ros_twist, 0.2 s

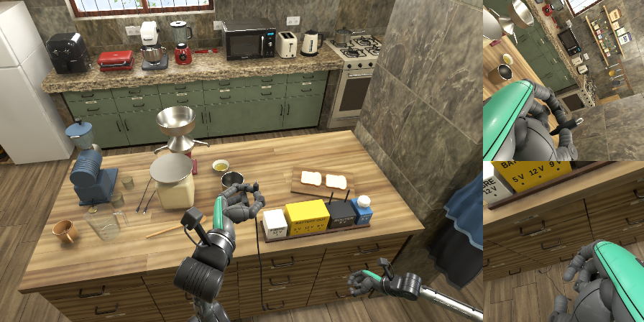R 421 -155 124, -5 78 -62, 82 -32 -47, 10, tips 17 29 106, 17 65 108, 7 44 74, -10 40 66, -21 39 59. L 419 194 718, 42 -91 4, -87 -39 29, 1, tips 19 -35 105, 20 -56 107, 6 -46 63, -10 -44 56, -23 -42 51. Base. Camera 24 285 1170, 74 -10 -67, -15 -99 -1

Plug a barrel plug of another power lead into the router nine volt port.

right_twist: {linear: {x: 0.000, y: 0.000, z: 0.000}, angular: {x: 0.00, y: 0.00, z: 0.00}}
right_gripper: {position: 0.010}
right_thumb: {thumb_x: 0.000, thumb_y: 0.000, thumb_z: 0.000}
right_index: {index_x: 0.000, index_y: 0.000, index_z: 0.000}
right_middle: {middle_x: 0.000, middle_y: 0.000, middle_z: 0.000}
right_ring: {ring_x: 0.000, ring_y: 0.000, ring_z: 0.000}
right_little: {little_x: 0.000, little_y: 0.000, little_z: 0.000}
left_twist: {linear: {x: 0.000, y: 0.000, z: 0.000}, angular: {x: 0.00, y: 0.00, z: 0.00}}
left_gripper: {position: 0.000}
left_thumb: {thumb_x: 0.000, thumb_y: 0.000, thumb_z: 0.000}
left_index: {index_x: 0.000, index_y: 0.000, index_z: 0.000}
left_middle: {middle_x: 0.000, middle_y: 0.000, middle_z: 0.000}
left_ring: {ring_x: 0.000, ring_y: 0.000, ring_z: 0.000}
left_little: {little_x: 0.000, little_y: 0.000, little_z: 0.000}
cmd_vel: {linear: {x: 0.000, y: -0.199}, angular: {z: 0.00}}
